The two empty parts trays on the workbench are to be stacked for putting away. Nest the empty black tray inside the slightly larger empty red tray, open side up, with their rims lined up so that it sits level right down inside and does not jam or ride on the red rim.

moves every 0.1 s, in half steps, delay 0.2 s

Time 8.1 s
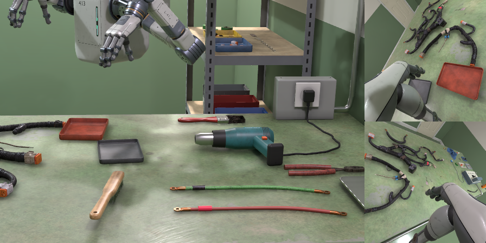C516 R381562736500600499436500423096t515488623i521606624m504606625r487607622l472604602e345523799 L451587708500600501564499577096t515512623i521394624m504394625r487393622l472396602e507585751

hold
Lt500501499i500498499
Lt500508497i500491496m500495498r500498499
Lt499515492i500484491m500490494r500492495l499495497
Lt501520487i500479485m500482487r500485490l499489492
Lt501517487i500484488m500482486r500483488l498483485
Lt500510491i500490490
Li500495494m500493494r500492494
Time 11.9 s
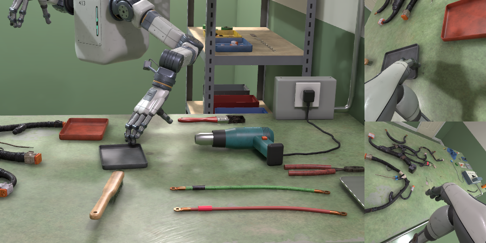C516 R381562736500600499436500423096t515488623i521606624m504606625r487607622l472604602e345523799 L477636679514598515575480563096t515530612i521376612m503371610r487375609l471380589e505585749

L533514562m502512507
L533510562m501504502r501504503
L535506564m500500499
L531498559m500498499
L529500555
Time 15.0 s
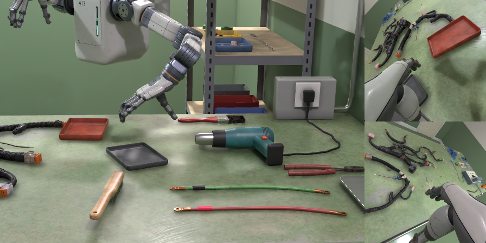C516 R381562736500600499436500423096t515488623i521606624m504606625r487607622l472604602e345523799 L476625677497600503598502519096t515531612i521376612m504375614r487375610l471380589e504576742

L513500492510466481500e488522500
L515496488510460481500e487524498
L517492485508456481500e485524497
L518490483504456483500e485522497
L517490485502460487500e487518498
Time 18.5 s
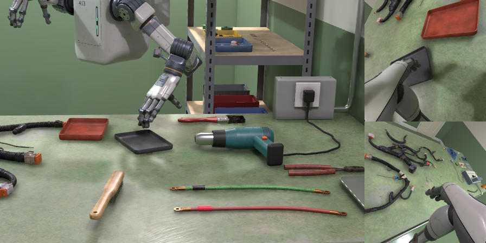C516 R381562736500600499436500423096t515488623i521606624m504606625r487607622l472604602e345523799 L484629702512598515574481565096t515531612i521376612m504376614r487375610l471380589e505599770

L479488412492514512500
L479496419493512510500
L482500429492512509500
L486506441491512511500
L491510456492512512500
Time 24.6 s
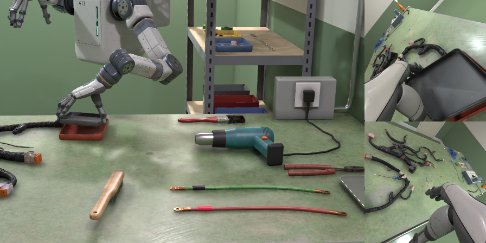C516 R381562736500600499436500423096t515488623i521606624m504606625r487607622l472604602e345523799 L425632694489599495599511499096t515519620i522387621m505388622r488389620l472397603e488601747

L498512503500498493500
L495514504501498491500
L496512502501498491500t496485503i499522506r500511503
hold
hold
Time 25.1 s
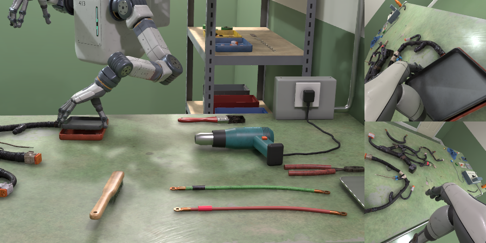C516 R381562736500600499436500423096t515488623i521606624m504606625r487607622l472604602e345523799 L425635695494600496600506500096t516518620i521387621m504388622r487389620l472397603e488602748

hold
L500500500t501492503i500510504m501503501r500505502
Lt500499500i500499500m500500501r500499500
Lt500502499i500498499m500498499r500498499l500498498
Lt498504498i500497498m500496497r500497498l500496497
Lt503508495i500492493m500492494r500492494l500486490
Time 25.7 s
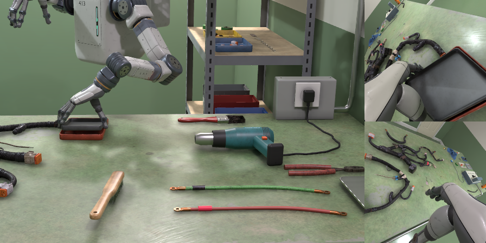C516 R381562736500600499436500423096t515488623i521606624m504606625r487607622l472604602e345523799 L425636695496600496600504500096t517520619i521385620m504387623r487388619l472397603e487602747

Lt499507495m500492494r501494495
Lt500504496i500493494r500493495l500492493
Lt497500499i500499499m500498499l500497497
L500492500
L499480502i500502501
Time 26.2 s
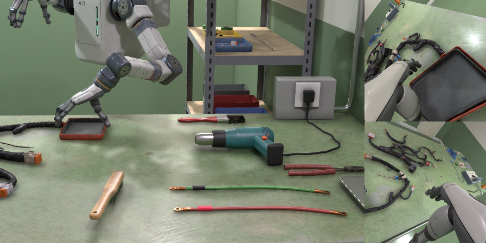C516 R381562736500600499436500423096t515488623i521606624m504606625r487607622l472604602e345523799 L425636695496600496600504500096t517528614i521377614m504379616r487379613l472385594e487602747

L501464503
L502452504
L502438508
L505426515
L507420519
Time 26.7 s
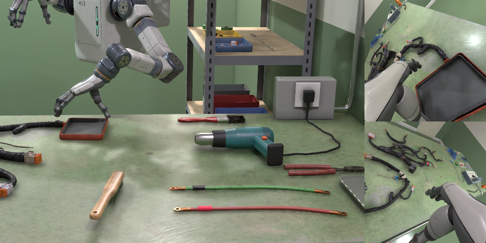C516 R381562736500600499436500423096t515488623i521606624m504606625r487607622l472604602e345523799 L425627696496600496600504500096t515527614i521379615m504378616r487378612l472384593e488600746

L510422525
L511432531
L511442534
L508460524
L504480512
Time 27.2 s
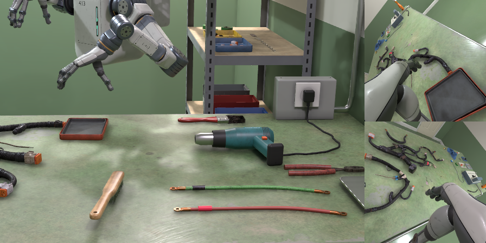C516 R381562736500600499436500423096t515488623i521606624m504606625r487607622l472604602e345523799 L427607703496600495600504501096t515527614i521379615m504378616r487378612l472384593e492594742

hold
hold
hold
hold
hold
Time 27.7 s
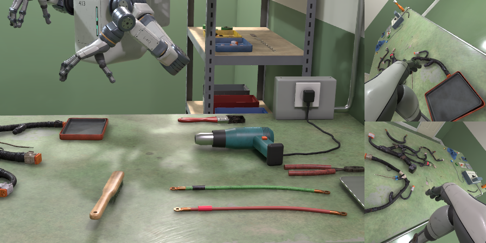C516 R381562736500600499436500423096t515488623i521606624m504606625r487607622l472604602e345523799 L428603705496600496600504501096t515527614i521379615m504378616r487378612l472384593e493592742

hold
hold
hold
hold
hold
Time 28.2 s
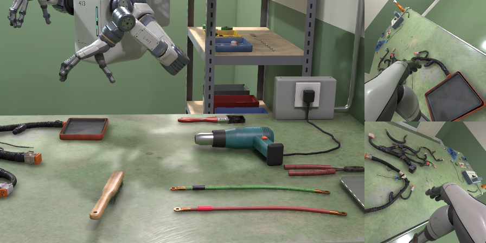C516 R381562736500600499436500423096t515488623i521606624m504606625r487607622l472604602e345523799 L428603705496600496600504501096t515527614i521379615m504378616r487378612l472384593e493592742

done
